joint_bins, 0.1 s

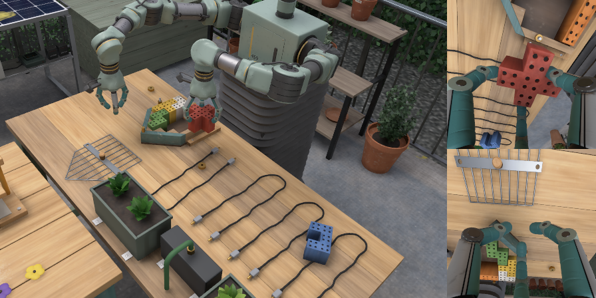R joints 102 23 -105 59 -108 105 -66, 634 -206 145, -1 0 -100, -39 -92 0, 33, tips 0 -26 147, 20 12 146, -22 13 146. L joints 106 20 -96 106 -109 104 -78, 443 40 173, 0 1 -100, -65 -76 -1, 77, tips 0 48 147, 41 -22 147, -40 -23 146. Torso joints 287. Base. Camera 1223 887 1053, -55 -51 -67, -73 68 8

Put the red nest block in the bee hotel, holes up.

127 125 127 118 129 130 121 61 128 128 128 128 128 128 128 128 128 126 114 126 112 129 127 124 113 128 128 128 128 128 128 128 128 128 128 128 128 128
